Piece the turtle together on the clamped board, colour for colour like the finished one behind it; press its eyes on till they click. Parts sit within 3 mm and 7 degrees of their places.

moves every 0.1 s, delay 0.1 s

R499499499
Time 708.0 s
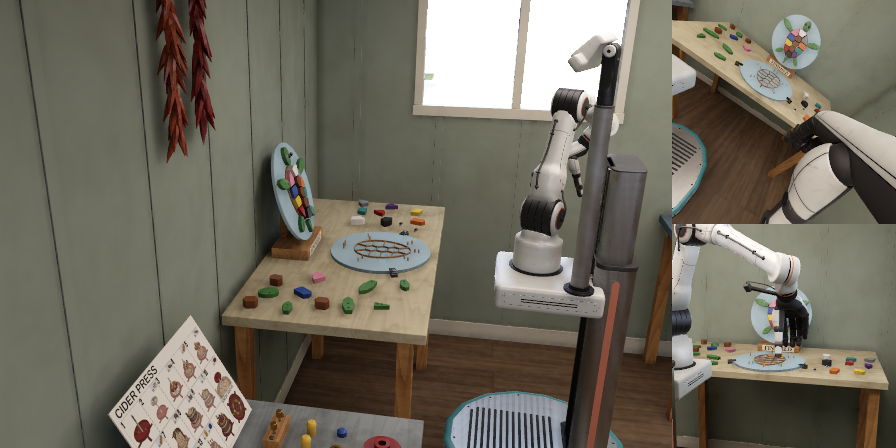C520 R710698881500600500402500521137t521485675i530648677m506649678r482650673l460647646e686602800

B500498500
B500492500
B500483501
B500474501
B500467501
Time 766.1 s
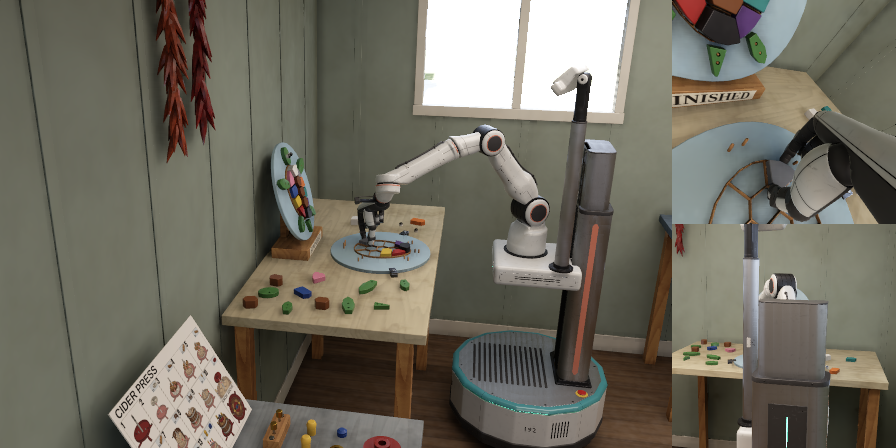C520 R532747877500600500465500594024t521536676i522597678m509564589r486561579l469559572e641650880

Rt500498500i500502500
R501497501t500497500i500502500
Rt500492500i500508500m500499506r500498505l501498505
R501496501i500507500m500498510l500498504
R501489500m500498511r500497509l501497508
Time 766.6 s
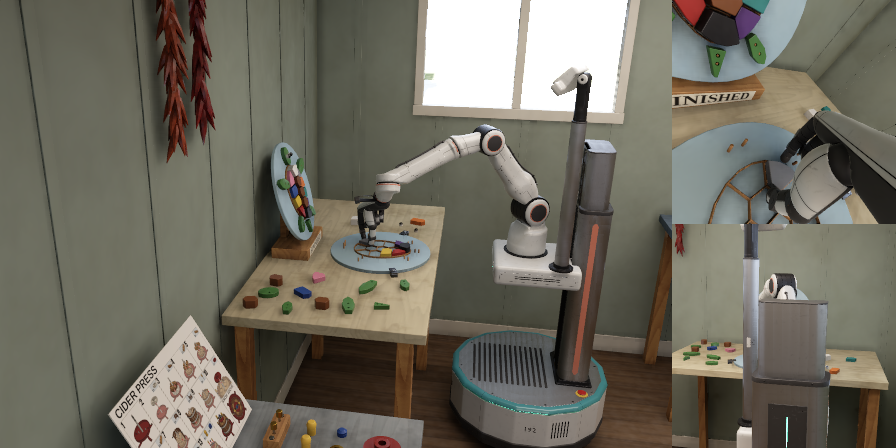C520 R532746877500600500465500594034t521528676i522605678m509562595r486560583l469558576e642649880

R502482498m500500508r500499506l500499504
R506479488500496500500m500500506r499500505
R510481475500491500500r500500503l500500502
R515486462500486500500r500500503
R518493453500483500500l501500502
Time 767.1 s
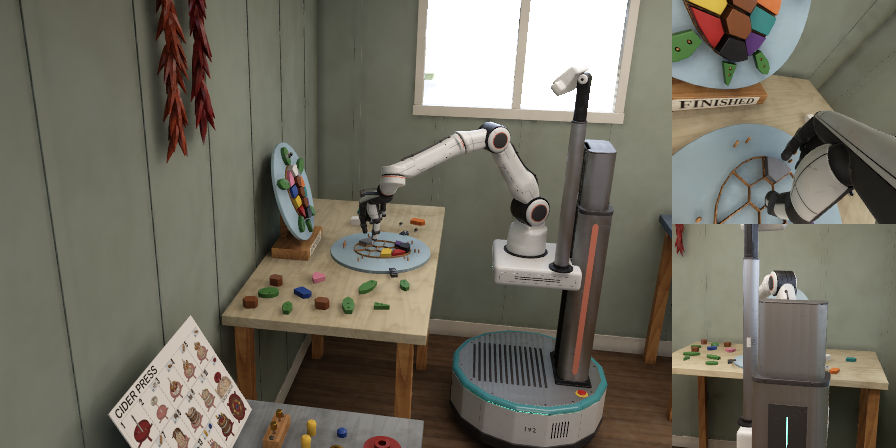C520 R535737869500600500457500590036t521527676i522607678m509561605r486558591l469556581e646647880

R520497449500482500500t500499500r500499502l501500502
R520498447499482500500l501500502
R520499447499482500500r500499501l500500502
R521499446499481500500
R520499447499481500500
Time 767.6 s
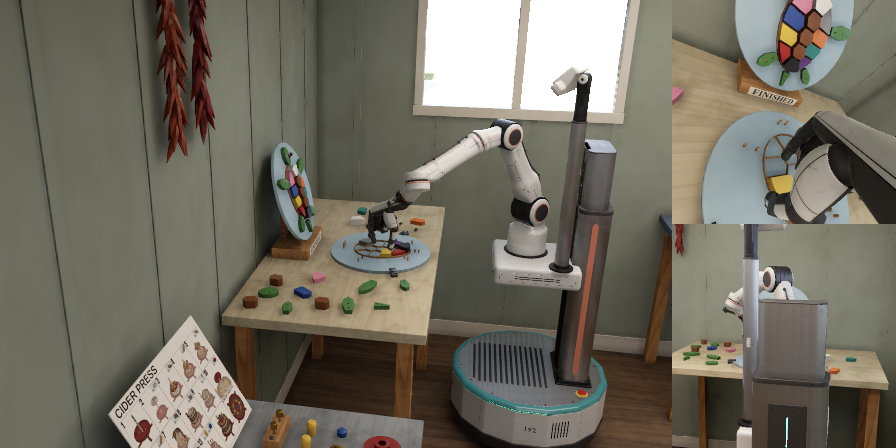C520 R546736840499600501428499570037t521526676i522607678m509561605r486557594l469556584e656643875

R520499447499481499500l501499501
R520499446499481499500
R520499447498481500500
R520499446498481500500
R520500447499481500500
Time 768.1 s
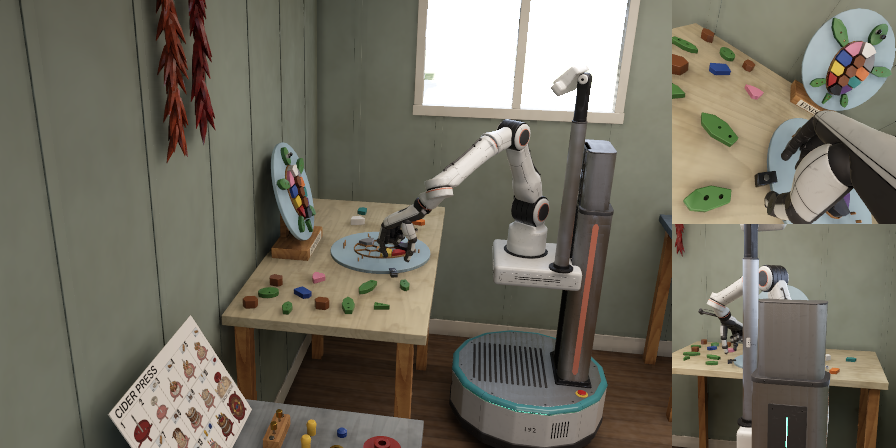C520 R558736808500600501407499537037t521526676i522607678m509561605r486557594l470555585e662642869

R518505452499483499500
R515508461498486499500
R510512474498490500500
R505513486498495500500
R502509496
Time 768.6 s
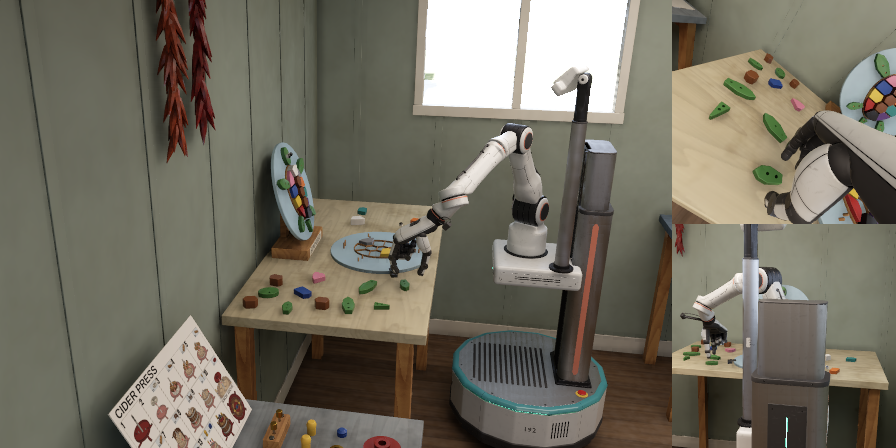C520 R565741789500600501401500514037t521526676i522607678m509561605r486557594l470555585e662644863

hold
hold
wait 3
R500499501
hold
R500499501
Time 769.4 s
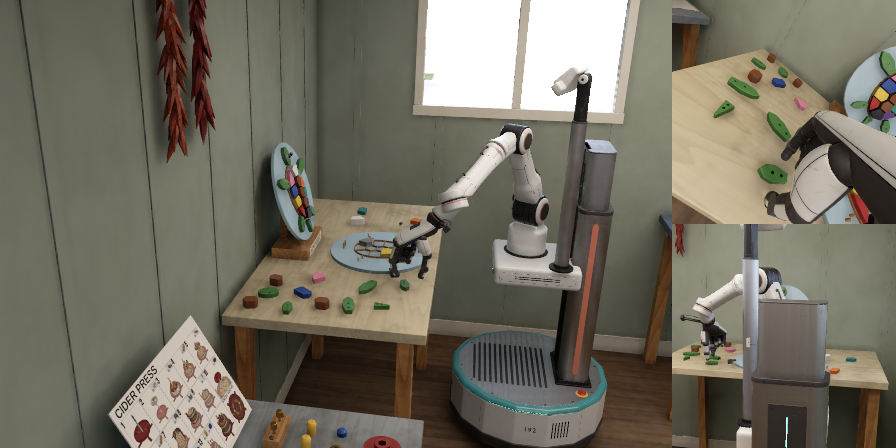C520 R565742789500600500401500514037t521526676i522607678m509561605r486557594l470555585e662644864

hold
hold
R496505502t500502500i499498500
R492510503t500505500i499496500
R493513503i500496500
R497512502t500504500i500495500
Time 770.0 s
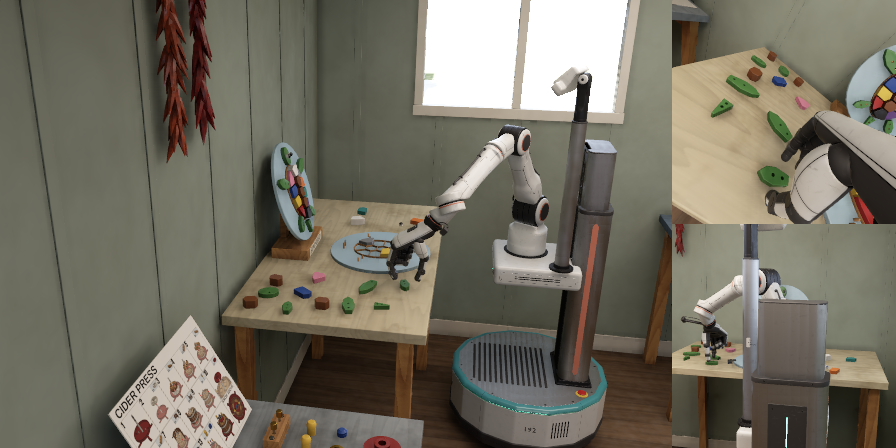C520 R562746789501600500401500514031t521530676i521604678m509561605r486557594l470555585e660646862

R500511501t500501500i500498500l500500499
R501510501t501507499i501493499m500500498r500500497l500501497
R500505501t500499500i500499500m500501501r499500500l500501500
R500501501t500504499i500494499m500501499r500500499l500500499
Rt499498501i499502501m500500502r500500502l500500502
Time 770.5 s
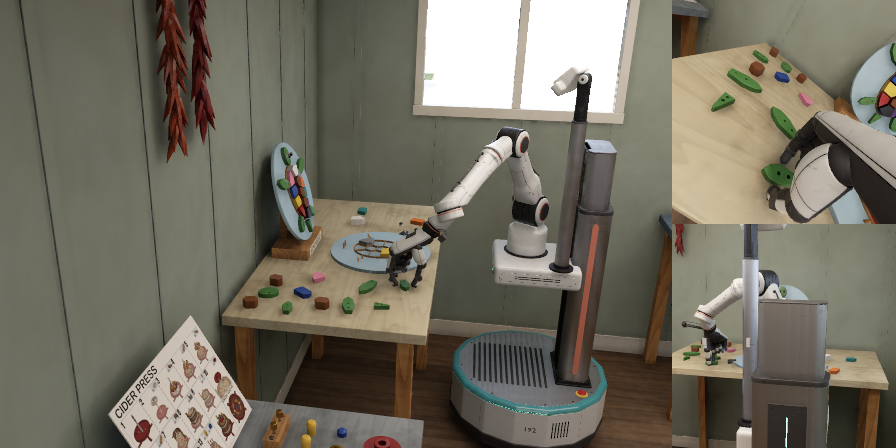C520 R562751790500600500401500514024t522534676i522597677m509562604r486557593l470556584e659646861

Rt500504500i500496500m499500500r500501500l501500500
Rt500499501i500500501m500500501r500500501l501500501
Rt500505500i500493500
Rt500510500i500494500m500500501
Rt500510500i500494499
Rt500503500i500495500
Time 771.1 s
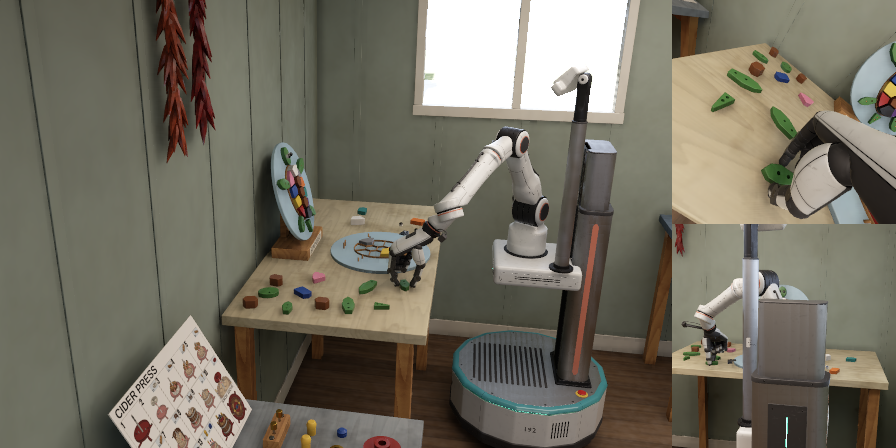C520 R562751790500600500401500514015t521542677i522593678m509562605r486557594l470556585e659646861

Rt500502499i500493498m500500499r500500499l500500499
Rt501508497i502486496m500500496r500500496l500500496
Rt502516496i503483495m500499495l501500496
R501497501t502517496i502485496m500500495r500500496l501501496
R501489501t502517496m500500495r500500496l501501496
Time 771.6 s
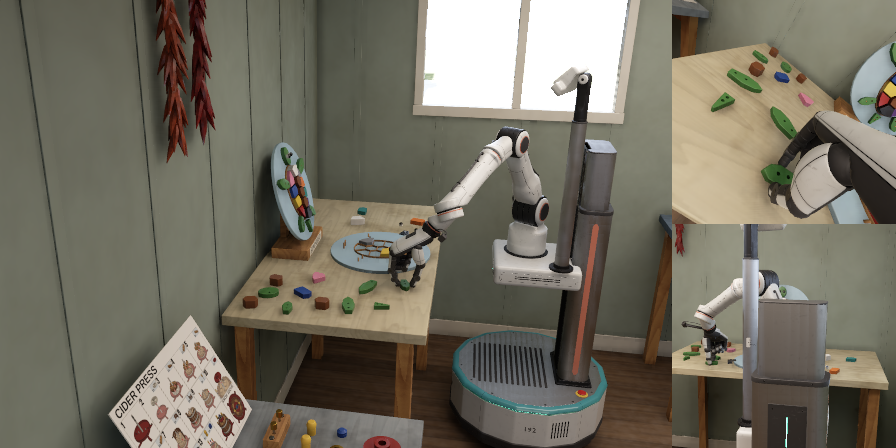C520 R562750790500600500401500514014t521541676i522590678m509561600r486557589l470556580e659646861

R501479501m500500496r500500496
R500473503500499500500i502484495m500500496r500501496l500501497
R500472508500498500500m500500496r500501496l500501497
R501476522500494500500m500500496r500501496l500501497
R501482537500489500500m500500496r499501497l500501497
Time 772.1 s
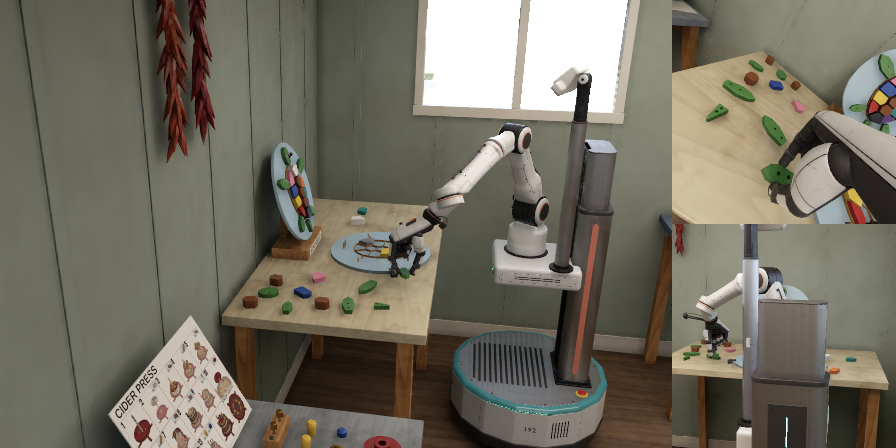C520 R562739792500600500401500512014t522541676i522590678m509562594r486557583l470558575e662644865

R501488550500485500500
R501495556500483499500m500501497r499502498l500501498
R501498557500483499500
R501498554499484500500m500502498r500502499
R501499550500485500500
